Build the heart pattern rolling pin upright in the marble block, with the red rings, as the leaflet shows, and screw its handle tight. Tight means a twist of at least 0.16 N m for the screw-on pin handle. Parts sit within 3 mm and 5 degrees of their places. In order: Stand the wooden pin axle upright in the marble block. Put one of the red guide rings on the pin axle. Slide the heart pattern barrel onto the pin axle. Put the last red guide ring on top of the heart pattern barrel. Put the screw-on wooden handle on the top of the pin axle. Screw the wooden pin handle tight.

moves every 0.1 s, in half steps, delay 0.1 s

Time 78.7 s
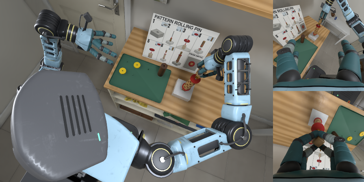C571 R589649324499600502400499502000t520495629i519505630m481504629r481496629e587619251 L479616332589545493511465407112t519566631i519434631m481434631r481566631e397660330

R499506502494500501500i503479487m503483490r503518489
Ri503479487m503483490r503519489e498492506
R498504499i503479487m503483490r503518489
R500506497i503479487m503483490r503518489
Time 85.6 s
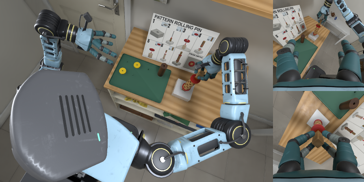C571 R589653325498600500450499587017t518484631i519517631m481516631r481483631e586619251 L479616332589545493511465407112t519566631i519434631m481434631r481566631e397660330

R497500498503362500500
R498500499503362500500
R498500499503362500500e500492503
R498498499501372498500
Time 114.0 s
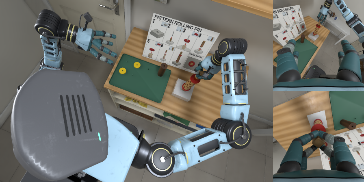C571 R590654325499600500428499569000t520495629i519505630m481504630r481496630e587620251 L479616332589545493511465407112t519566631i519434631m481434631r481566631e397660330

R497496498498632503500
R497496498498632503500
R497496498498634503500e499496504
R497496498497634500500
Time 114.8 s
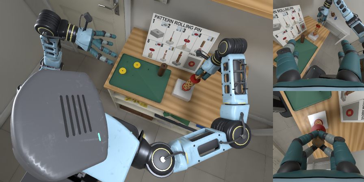C571 R590654324499600500569501573000t520495629i519505630m481504630r481496630e587620251 L479616332589545493511465407112t519566631i519434631m481434631r481566631e397660330

R497496498499632502500e499502502
R497496498499632502500
R497496498500634500500
R497496498500634500500
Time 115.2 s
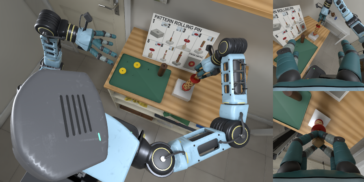C571 R590654324498600499600502504000t520494629i519505630m481504630r481496630e586621251 L479616332589545493511465407112t519566631i519434631m481434631r481566631e397660330

R497496498500634500500e500500500
R497496498499632502500
R497496498499632502500
R497496498499622502500
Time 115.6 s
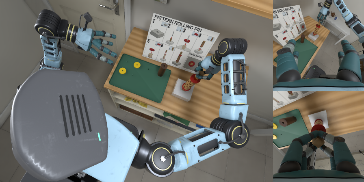C571 R590654324498600500566501425000t520495629i519505630m481504630r481496630e586621251 L479616332589545493511465407112t519566631i519434631m481434631r481566631e397660330

R497496498500586500500i501468475m501468476r501533475
Ri501468475m501468476r501533475
Ri501468475m501468476r501533475
Ri501468475m501468476r501533475
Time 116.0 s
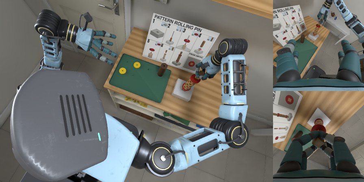C571 R590654324498600500526501404000t520495629i519505630m481504630r481496630e586622251 L479616332589545493511465407112t519566631i519434631m481434631r481566631e397660330

Ri501468475m501468476r501533475
R498496499500500500500i501468475m501468476r501533475
Rt498519489i502468475m502468476r502533475
Rt499514493i501476484m501476485r501525484
Rt500504498i500492496m500493496r500508496
R497498498500498500500t500499500i500501500m500501500r500499500
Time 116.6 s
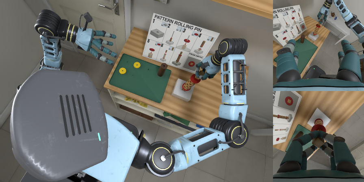C571 R590654324498600500525500403000t520494629i519505630m481505630r481495630e586622251 L479616332589545493511465407112t519566631i519434631m481434631r481566631e397660330

R497498498500496500500t500497500i500503500m500503500r500497500
R497498498500488500500t499495500i500506500m500506500r500494500
R497498498500468500500t499491501i500509500m500510500r500490500
R497498498501444498500t499491501i500510500m500509500r500490500e501490498
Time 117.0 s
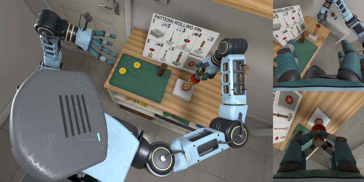C571 R590654324498600500532500405007t519488630i519512630m481511630r481489631e586622251 L479616332589545493511465407112t519566631i519434631m481434631r481566631e397660330

R498498499503412500500t499496501i500505500m500505500r500494500
R498498499503386500500r500498500
R498498499503370500500
R497500498503362500500
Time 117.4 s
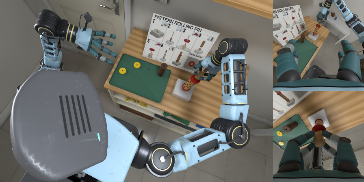C571 R590654325498600500580501440017t518484631i519517631m481516630r481483631e586621251 L479616332589545493511465407112t519566631i519434631m481434631r481566631e397660330

R497500498501362498500
R497498498501360498500m500500501
R498498499503360500500e500492500
R500498497503360500500
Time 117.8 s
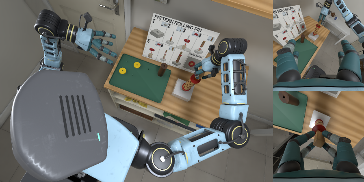C571 R589654324499600500600501507017t518484631i519517631m481516631r481483631e586621251 L479616332589545493511465407112t519566631i519434631m481434631r481566631e397660330

R500498497503362500500
R497498498503362500500
R498498499503362500500
R498500499503360500500
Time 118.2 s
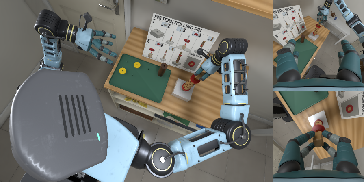C571 R590654324498600500555501583017t518484631i519517631m481516631r481483631e587620251 L479616332589545493511465407112t519566631i519434631m481434631r481566631e397660330

R498500499501360498500
R497500498501360498500e499496504
R497498498501362498500
R497498498503362500500
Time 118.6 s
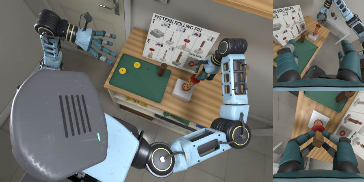C571 R590654324498600500476500597017t518484631i519517631m481516631r481483631e587620251 L479616332589545493511465407112t519566631i519434631m481434631r481566631e397660330

R498498499503362500500
R498498499503360500500
R498498499503360500500e500494500
R498498499503360500500
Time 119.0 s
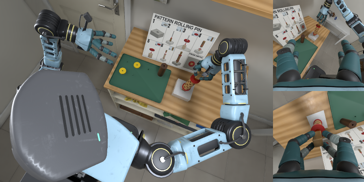C571 R589654324498600500413498549017t518484631i519517631m481516631r481483631e587620251 L479616332589545493511465407112t519566631i519434631m481434631r481566631e397660330

R498498499504362498500
R498498496501372498500
R497498498501412498500
R497500498501454498500
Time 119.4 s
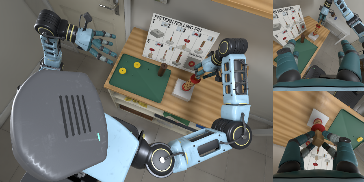C571 R590654324498600500401498483017t518484631i519517631m481516631r481483631e587619250 L479616332589545493511465407112t519566631i519434631m481434631r481566631e397660330

R498500499
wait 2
Rm500498499
Rt500504500i500496500m500494499r500504500
Rm500495500
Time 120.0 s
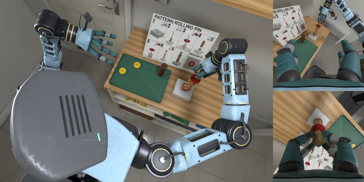C571 R590654325498600500404499471016t518484631i519517631m481516631r481483631e587619250 L479616332589545493511465407112t519566631i519434631m481434631r481566631e397660330

Rt500504500m500496500r500504500
Rt500504500i500496500m500496500r500504500
Rt500504500m500495500r500504500
Rt500504500i500496500r500504500
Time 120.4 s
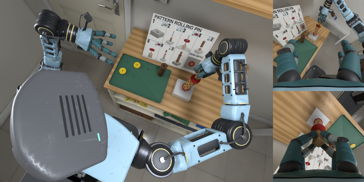C571 R590654325498600500404499471005t518490631i519512631m481509631r481489631e587619250 L479616332589545493511465407112t519566631i519434631m481434631r481566631e397660330

Rt500504500i500496500m500495500r500504500
Rt500499500m500501500r500504500
R497498498500528500500i500496501m500501500r500504501
R497498498497572500500t500502499i500499500m500497499r500501500
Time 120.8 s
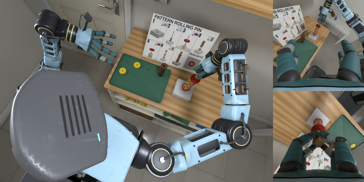C571 R590654324498600500404499472002t518491631i519509631m481508631r481492631e587619250 L479616332589545493511465407112t519566631i519434631m481434631r481566631e397660330

R497500498497610500500t500513494i500485492m500481491r500514492e499496504
R498500499497630500500t500522488i500473482m500468480r500526482
R498498499499638502500t500525485i500467476m500464473r500533475
R498496496499640502500m500466474r500531476
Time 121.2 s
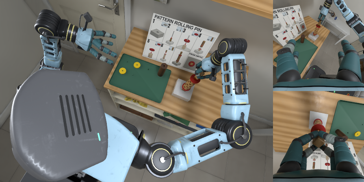C571 R590654325499600500409499542000t519495629i519506630m481504630r481495630e587619250 L479616332589545493511465407112t519566631i519434631m481434631r481566631e397660330

R498496496499640502500t499522487i500469477
R497496498497640500500
R497496498497640500500e499496504
R496496499497640500500
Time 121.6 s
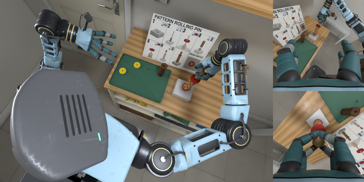C571 R590654324499600500470500595000t520495629i519506630m481504630r481495629e587620251 L479616332589545493511465407112t519566631i519434631m481434631r481566631e397660330

R497496498499640502500
R497496498499638502500
R497496498499638502500
R497496498499640502500
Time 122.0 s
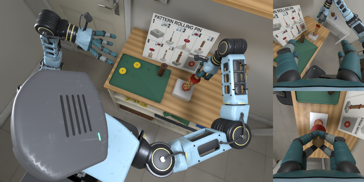C571 R590654324499600500549500587000t520495629i519506630m481504630r481496629e587620251 L479616332589545493511465407112t519566631i519434631m481434631r481566631e397660330

R497496498499640502500e499498504
R497496498499640502500
R497496498499612502500t498518490i501472481m501470479r501527481
R496496499499568502500t498515492i501478486m501476484r501522486
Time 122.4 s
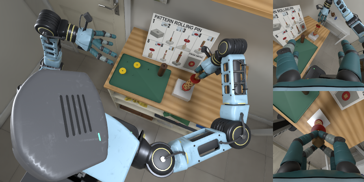C571 R590654324499600500596501527000t520495630i519505630m481504630r481496629e587620251 L479616332589545493511465407112t519566631i519434631m481434631r481566631e397660330

Rt498517490i501475483m501472481r501525483
Rt498520488i501473480m501469477r501528480
Rt499523486i501470477m501465473r501530478
Ri501471478m501465473r501529478
Ri501471478m501466474r501529478
Ri501471478m501466474r501529478
hold
R496494499
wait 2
Rt499516491i501478486m501474483r501522486
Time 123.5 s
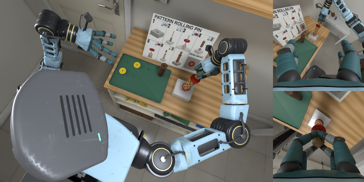C571 R590654325498600500599502516000t519494630i519504629m481505631r481496629e586621251 L479616332589545493511465407112t519566631i519434631m481434631r481566631e397660330

Rt500505498i500493497m500492496r500507497
Rt500499500i500501500m500501500r500499500
Rt500497500i500503500m500503500r500497500
R497496498t500495500i500505500m500506500r500494500
Rt499481500i500519500m500519499r500479500
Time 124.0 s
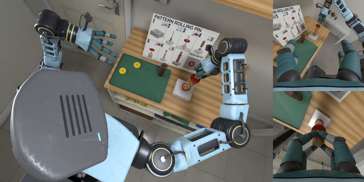C571 R589654325498600500599502515001t520491631i519508630m481509631r481493630e586620251 L479616332589545493511465407112t519566631i519434631m481434631r481566631e397660330

Rt499472499i500533499m500530498r500466499
Rt499479500i500524500m500522499r500476500
Rt500491500i500512500m500511500r500488500
hold
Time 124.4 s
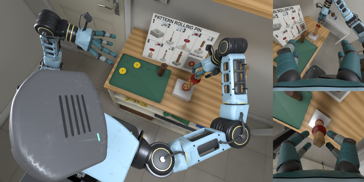C571 R589654325498600500599502515053t519465630i519534630m481534630r481466630e586620251 L479616332589545493511465407112t519566631i519434631m481434631r481566631e397660330

R499498494r500500501
R500498483
R502498467
R506500442
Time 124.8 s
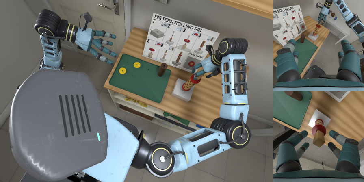C571 R590654324498600500599502515054t519465631i519535631m481535631r481465631e587621250 L479616332589545493511465407112t519566631i519434631m481434631r481566631e397660330

R510500420
R514498395
R516498385
R514498391
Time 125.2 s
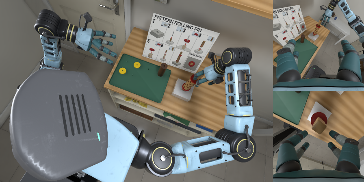C571 R592654310499600500599501515054t519465631i519535631m481535631r481465631e590621233 L479616332589545493511465407112t519566631i519434631m481434631r481566631e397660330

R512498411
R505498444
hold
R499500492
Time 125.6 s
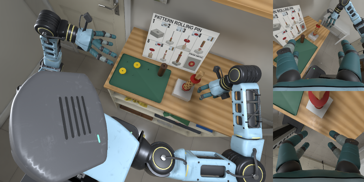C571 R594654296499600501599501515054t519465631i519535631m481535631r481465631e589619223 L479616332589545493511465407112t519566631i519434631m481434631r481566631e397660330

hold
R498500499500500500500
R498498496
hold
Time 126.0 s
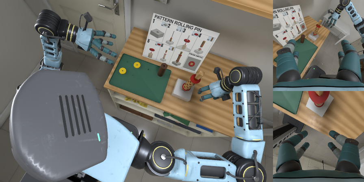C571 R594654296498600500599502515054t519465631i519535631m481535631r481465631e589619222 L479616332589545493511465407112t519566631i519434631m481434631r481566631e397660330

R497498498
hold
hold
hold
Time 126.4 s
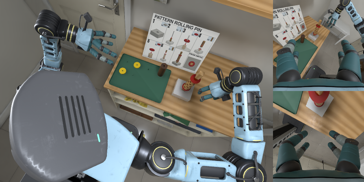C571 R594654296498600500599502515054t519465631i519535631m481535631r481465631e589619222 L479616332589545493511465407112t519566631i519434631m481434631r481566631e397660330

hold
hold
hold
hold
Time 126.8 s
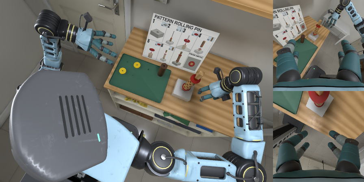C571 R594654296498600500599502515054t519465631i519535631m481535631r481465631e589619222 L479616332589545493511465407112t519566631i519434631m481434631r481566631e397660330

hold
hold
hold
hold
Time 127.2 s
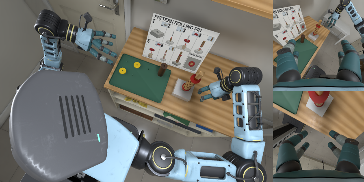C571 R594654296498600500599502515054t519465631i519535631m481535631r481465631e589619222 L479616332589545493511465407112t519566631i519434631m481434631r481566631e397660330

done
